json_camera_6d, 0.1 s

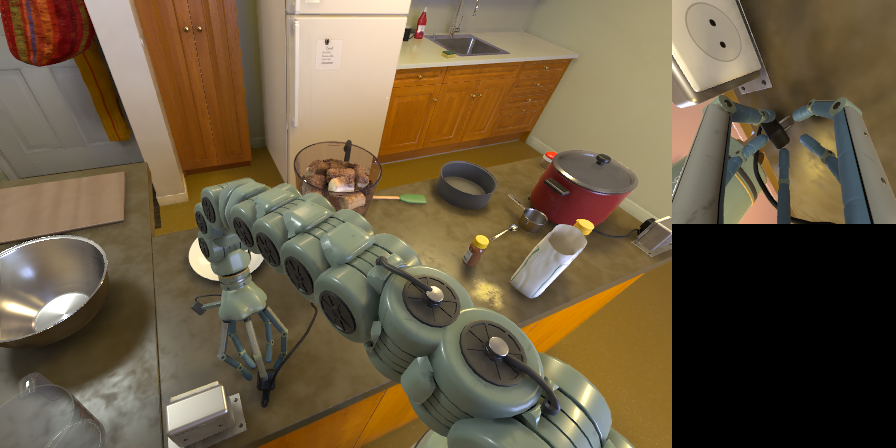R -158 304 695, 19 95 24, 76 -30 58, 45, tips 0 -29 191, 27 -9 191, 17 23 191, -18 24 192, -28 -9 192. Camera 755, 10 -71 -70
{"arm": {"position": [-0.158, 0.304, 0.695], "rotation": [-0.621, -0.076, 0.780, 0.760, -0.301, 0.576], "gripper": 0.045, "thumb": [0.000, -0.029, 0.191], "index": [0.027, -0.009, 0.191], "middle": [0.017, 0.023, 0.191], "ring": [-0.018, 0.024, 0.192], "little": [-0.028, -0.009, 0.192]}}

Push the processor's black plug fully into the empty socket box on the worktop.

{"arm": {"position": [-0.158, 0.305, 0.693], "rotation": [-0.646, -0.078, 0.759, 0.740, -0.309, 0.598], "gripper": 0.045, "thumb": [0.000, -0.029, 0.192], "index": [0.027, -0.009, 0.191], "middle": [0.017, 0.023, 0.191], "ring": [-0.017, 0.023, 0.191], "little": [-0.028, -0.009, 0.191]}}
